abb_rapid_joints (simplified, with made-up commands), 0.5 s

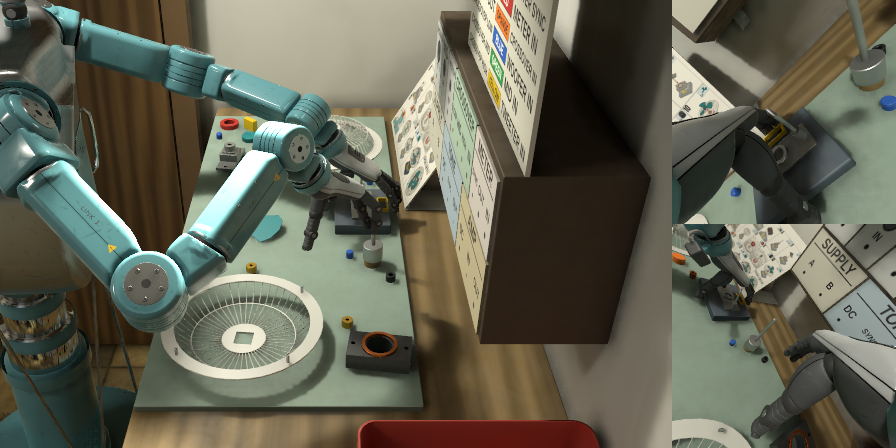R joints 49 48 -27 111 52 -84 21, 541 -281 954, 0 0 -100, 97 26 0, 96, tips 15 -12 123, 21 106 124, 4 106 125. L joints 78 -2 -78 48 42 -55 42, 657 -29 834, 0 0 -100, -97 26 0, 96, tips 15 23 117, 21 -117 118, 4 -118 119. Torso joints 271. Base. Camera 246 -1315 1671, 23 81 -54, 96 -26 1
T_ROB_R: MoveAbsJ [49.4,48.3,-26.9,110.8,51.7,-84.2,20.7], v10, fine, tool0;
T_ROB_R: g_MoveTo 96.0;
T_ROB_R: Set_thumb [15.0,-12.0,123.1];
T_ROB_R: Set_index [21.2,105.6,124.2];
T_ROB_R: Set_middle [4.0,106.3,125.3];
T_ROB_L: MoveAbsJ [77.6,-2.1,-77.6,47.7,41.5,-55.5,42.1], v10, fine, tool0;
T_ROB_L: g_MoveTo 96.0;
T_ROB_L: Set_thumb [15.4,23.3,117.2];
T_ROB_L: Set_index [21.2,-116.7,117.7];
T_ROB_L: Set_middle [4.0,-117.5,118.6];
Set_torso [271.3];
Set_base [0.0,0.0,0.0];

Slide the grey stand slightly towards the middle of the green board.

T_ROB_L: MoveAbsJ [77.8,-2.4,-79.4,46.6,42.6,-54.0,42.5], v20, fine, tool0;
T_ROB_L: Set_thumb [15.4,21.3,118.2];
T_ROB_L: Set_index [21.2,-113.7,119.7];
T_ROB_L: Set_middle [4.0,-114.5,120.6];
